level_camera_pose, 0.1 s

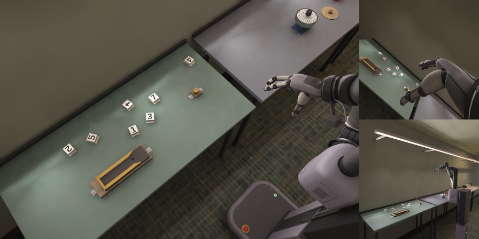R 268 664 379, -32 95 -1, -68 -22 70, 81, tips 13 -11 103, 20 89 104, 5 90 105, -9 34 56. Base. Camera 1311, 0 90 44, 100 0 0
R567666345468595499432478570081t500500500i500500500m500500500r500500500 B500500500

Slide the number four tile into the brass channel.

R567666345468595499432478569081 B555504565
